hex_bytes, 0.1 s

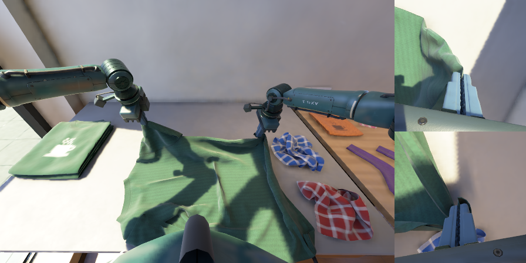R 273 446 494, 0 99 17, 0 -17 99, 2. L -201 341 449, 1 94 34, -1 -34 94, 3. Base. Head 0 41. Camera 1335, 0 66 75, 100 0 0

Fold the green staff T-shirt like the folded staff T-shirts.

8018337FD7D47FE800FFF80F8A58357787FE804FFF800800800800800
